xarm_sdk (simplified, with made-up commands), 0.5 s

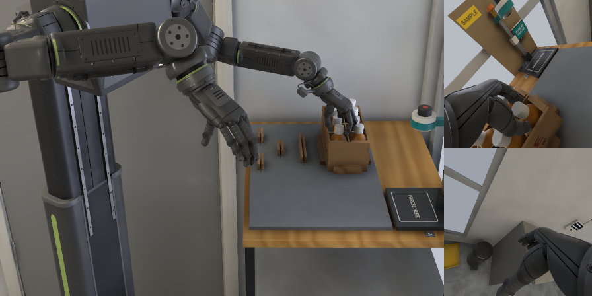R 524 -215 469, 0 0 -100, 100 0 0, 81, tips 13 -10 103, 18 89 104, 3 90 105, -11 90 102, -24 88 86. L 380 525 129, 3 -1 -100, -97 -23 -2, 35, tips 12 -16 104, 20 -63 106, 5 -63 105, -8 -33 52, -18 -33 47. Base. Camera 1107 -1042 1044, -51 70 -49, 82 57 -3
right.set_servo_cartesian([523.7, -215.5, 469.3, -179.8, -0.1, 89.9])
right.set_gripper_position(850)
right.move_thumb(12.5, -10.3, 103.3)
right.move_index(17.8, 89.0, 104.3)
right.move_middle(3.3, 89.6, 105.3)
right.move_ring(-10.5, 89.9, 102.2)
right.move_little(-23.7, 87.8, 85.8)
left.set_servo_cartesian([379.6, 525.5, 129.3, -178.7, -0.9, -76.5])
left.set_gripper_position(368)
left.move_thumb(12.0, -15.5, 104.4)
left.move_index(19.9, -63.1, 105.5)
left.move_middle(5.2, -62.9, 105.5)
left.move_ring(-8.4, -33.4, 51.8)
left.move_little(-17.9, -32.7, 47.3)
base.move(0.0, 0.0, 0.0)

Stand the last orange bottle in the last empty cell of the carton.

right.set_servo_cartesian([523.9, -214.9, 469.3, -179.9, -0.1, 89.9])
left.set_servo_cartesian([349.1, 494.7, 200.7, -178.7, -0.9, -76.5])
left.set_gripper_position(688)
left.move_thumb(12.2, -0.2, 104.4)
left.move_index(19.9, -77.1, 105.5)
left.move_middle(5.3, -78.4, 105.4)
left.move_ring(-8.4, -33.9, 55.8)
left.move_little(-17.5, -33.0, 49.4)
